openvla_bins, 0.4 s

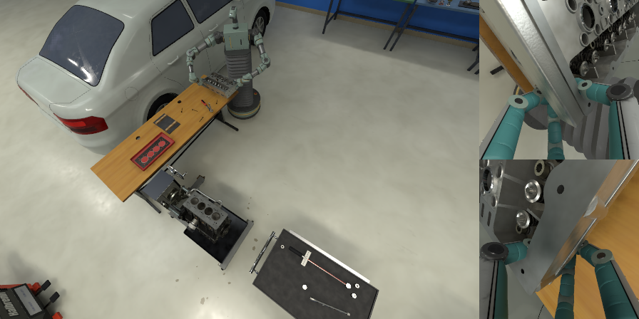R -432 -946 2504, 45 -7 89, -46 83 30, 24, tips 0 -27 143, 13 13 150, 5 14 142. L -51 -902 2427, -53 1 85, -63 -67 -39, 24, tips 0 25 144, -1 -15 143, -11 -16 142. Base. Camera 2515, -9 -49 -87

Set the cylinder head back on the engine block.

128 125 123 127 127 129 64 128 128 128 128 128 128 128 128 128 128 125 124 127 128 128 15 128 128 128 128 128 128 128 128 128 128 128 128
